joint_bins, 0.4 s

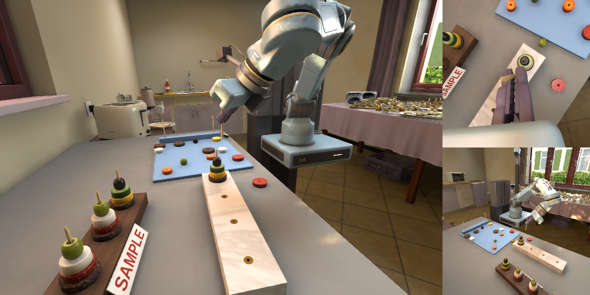R joints 20 52 -38 58 -42 96 -114, 482 -466 191, -52 -43 -74, -64 76 1, 3. Torso joints 483. Camera 903 -577 269, -92 22 -32, 24 97 -4

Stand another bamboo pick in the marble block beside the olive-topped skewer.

131 161 137 86 129 139 127 0 128
